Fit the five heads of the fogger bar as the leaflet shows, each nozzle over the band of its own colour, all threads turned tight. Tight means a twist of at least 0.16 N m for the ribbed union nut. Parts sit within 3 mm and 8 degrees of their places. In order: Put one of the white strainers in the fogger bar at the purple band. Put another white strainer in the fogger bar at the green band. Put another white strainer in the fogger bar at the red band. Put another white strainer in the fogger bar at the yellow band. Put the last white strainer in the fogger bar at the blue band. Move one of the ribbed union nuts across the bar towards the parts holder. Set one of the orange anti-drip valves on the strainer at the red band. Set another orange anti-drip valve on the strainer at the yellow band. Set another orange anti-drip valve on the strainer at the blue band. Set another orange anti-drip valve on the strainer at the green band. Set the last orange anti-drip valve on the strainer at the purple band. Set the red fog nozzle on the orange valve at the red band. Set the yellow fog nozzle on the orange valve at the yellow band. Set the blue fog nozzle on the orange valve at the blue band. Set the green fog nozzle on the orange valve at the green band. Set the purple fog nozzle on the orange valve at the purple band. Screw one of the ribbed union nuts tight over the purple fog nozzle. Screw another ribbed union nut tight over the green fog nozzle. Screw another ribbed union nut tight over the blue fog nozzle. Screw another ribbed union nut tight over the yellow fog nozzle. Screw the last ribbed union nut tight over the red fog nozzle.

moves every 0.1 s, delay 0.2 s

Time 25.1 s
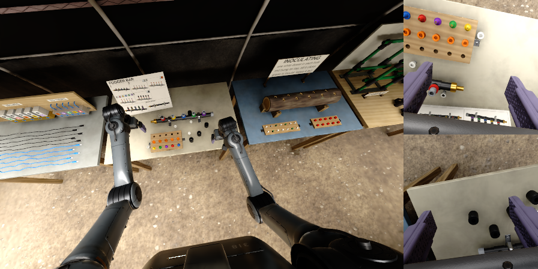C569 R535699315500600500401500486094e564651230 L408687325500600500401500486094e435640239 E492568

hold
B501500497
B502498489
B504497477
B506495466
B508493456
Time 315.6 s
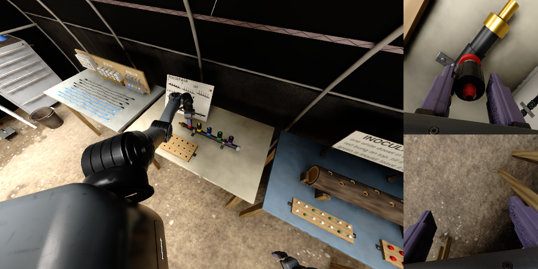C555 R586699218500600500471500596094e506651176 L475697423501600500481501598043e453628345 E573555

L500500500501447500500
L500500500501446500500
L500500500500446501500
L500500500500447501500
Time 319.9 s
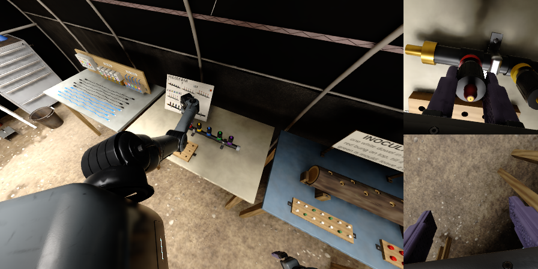C555 R586699218500600500471500596094e506650176 L475697423500600500576500435034e467634337 E573555

L499500500500554500500
L499500501500554501500
L498500501500554501500
L498500501500554500500
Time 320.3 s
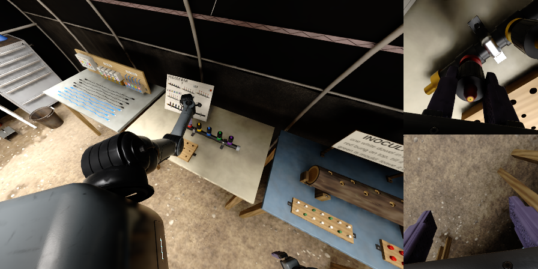C555 R586699218500600500471500596094e506650176 L475697423500600500503500400034e463636334 E573555

L499500501500554500500
L499500501500555500500
L499500502500554500500
L499500502500554500500e492496507
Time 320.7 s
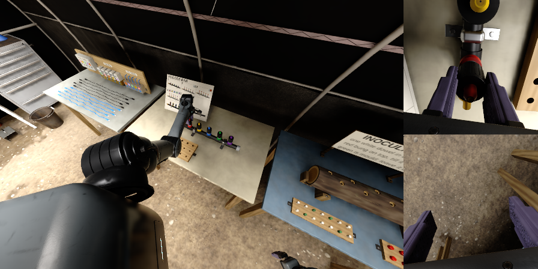C555 R586699218500600500471500596094e506650176 L475697422500600500428500431034e461637333 E573555

L499500502501555500500
L499500502501554500500
L499500502501554500500
L500500502500554500500
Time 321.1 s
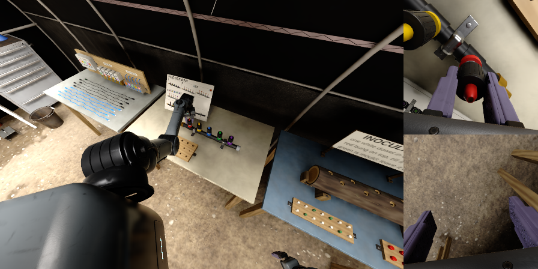C555 R586699218500600500471500596094e506651176 L475697422500600500400500507034e458635336 E573555

L500500502500554500500
L500500502501555500500
L500500502501554500500
L501500502500554500500
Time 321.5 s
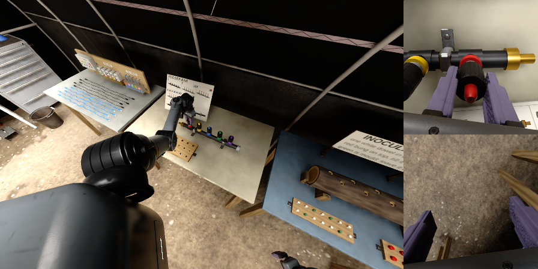C555 R586699218500600500471500596094e506650176 L475697422500600499438500578034e455631341 E573555

L501500502500555500500
L501500501500554499500
L501500501500554499500
L501500501500554500500
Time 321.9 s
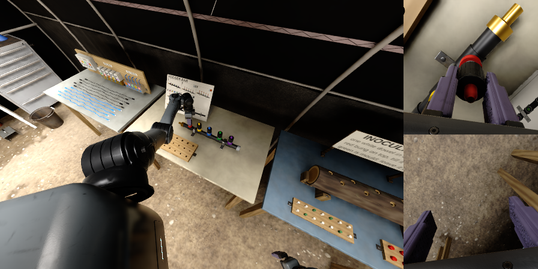C555 R586699218500600500471500596094e506650176 L475697423500600500517501599034e450624348 E573555

L501500501500554500500
L501500500500554500500
L500500500500555500500
L500500500500553500504
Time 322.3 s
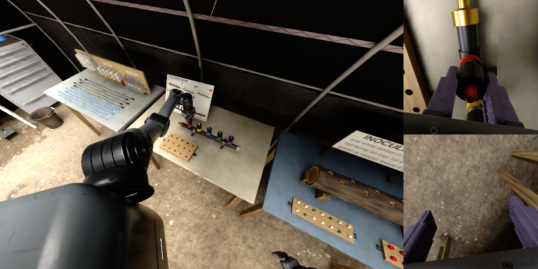C555 R586699218500600500471500596094e506650176 L475697423500600500584501554035e447618353 E573555

L500500500500544500500
L500499500499535500504e501495503
L500499500499531500500
L500500500500527500514
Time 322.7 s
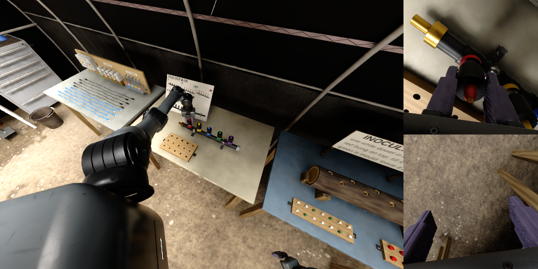C555 R586699218500600500471500596094e506650176 L475697423500600500599500485035e446614356 E573555

L500500501500516500500
L500499500500504500500
hold
L500501500500499500500
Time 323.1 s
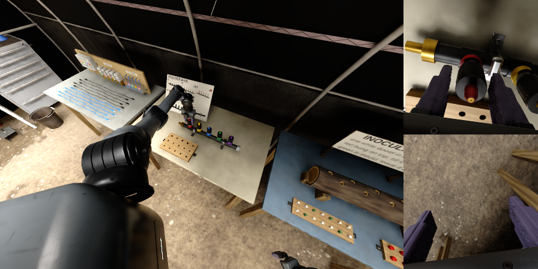C555 R586699218500600500471500596094e506650176 L475697423500600500590500456048e446613357 E573555

hold
L500500500
L499498500500499500500
L500491500500493500500
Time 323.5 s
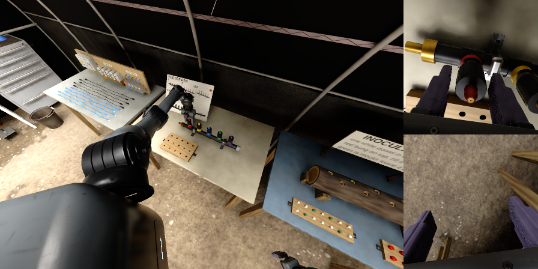C555 R586699218500600500471500596094e506650176 L475697423500600500590500457048e446613357 E573555

L500484500500488500500
L500483499500489500500
L501484501501492500500e494494502
L501485500501493500500e487478510
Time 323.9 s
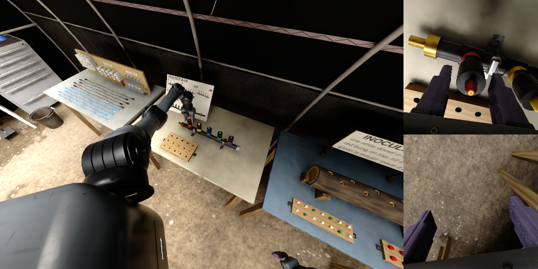C555 R586699218500600500471500596094e506650176 L475693423500600500595500468048e445612357 E573555

L499486497500493500500e483471513
L497486495499493500500e483475510
L497483487499490499500e476476507
L496478478499487499500e468474504
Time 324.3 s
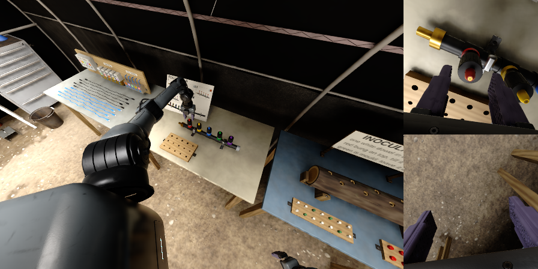C555 R586699219500600500471500596094e506651176 L475686422500600501598501479048e438603361 E573555

L495479472499485500500e467478499
L496484470499485500500e470483496
L496491475499484500500e477491494
L497497483500485500500e486498495
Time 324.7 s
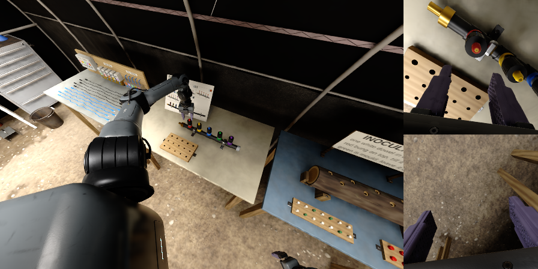C555 R586699218500600500471500596094e506651176 L473678412500600500600500499048e424593360 E573555

L499500491500490500500e493499497
hold
hold
hold
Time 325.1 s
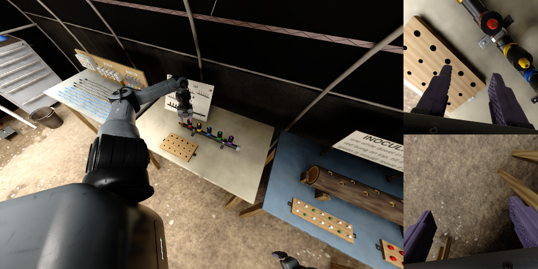C555 R586699218500600500471500596094e506650176 L472676405500600500599500517048e420593359 E573555

hold
hold
hold
hold
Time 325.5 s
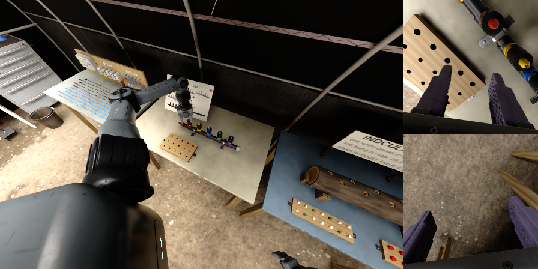C555 R586699218500600500471500596094e506651176 L472676406500600500599500517048e420593359 E573555

hold
hold
hold
hold
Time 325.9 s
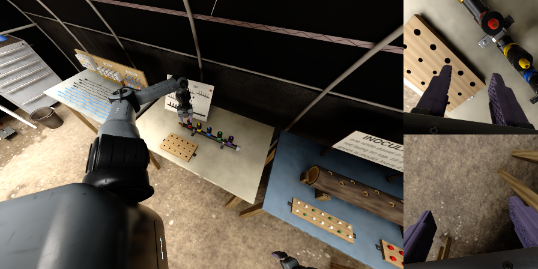C555 R586699218500600500471500596094e506651176 L472676406500600500599500516048e420593359 E573555

done
